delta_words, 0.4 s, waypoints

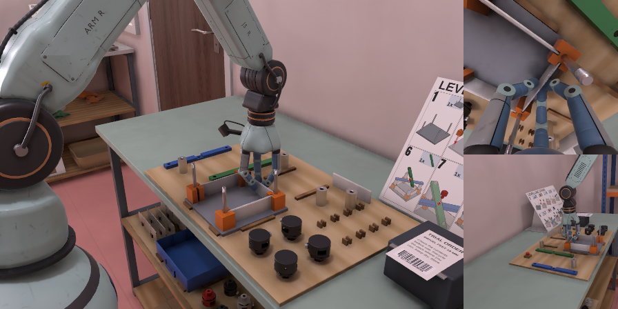R 47 472 850, -5 100 -2, 82 5 57, 5, tips 0 -12 147, 7 7 147, -8 6 147. Base. Camera 517, -1 42 91, 100 3 0

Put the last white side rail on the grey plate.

R right 17 up 36 tipaway 0 open 26t500488499i513505500m488506500
